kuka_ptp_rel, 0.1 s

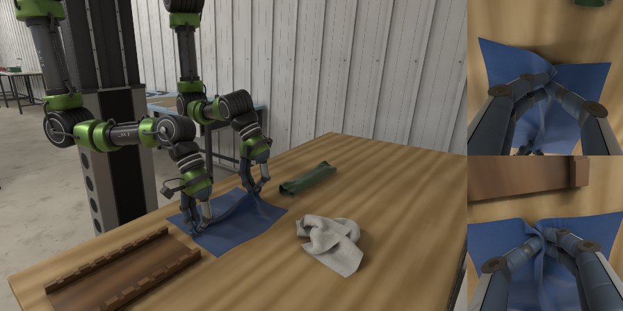R joints -21 -3 103 -15 -65 -154, 482 -95 878, -4 1 -100, -100 5 4, 0, tips 0 -11 146, 12 5 147, -12 5 147. L joints -18 -2 107 -13 -68 -160, 493 106 912, -2 -1 -100, 100 2 -2, 0, tips 0 8 145, 12 -4 146, -12 -3 147. Torso joints 718. Base. Camera 974 -480 1279, -65 68 -34, 73 69 -1

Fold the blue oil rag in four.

R: PTP_REL {A1 0.21, A2 0.06, A3 0.44, A4 0.18, A5 -0.42, A6 -0.36}
R: GRIP(0.4)
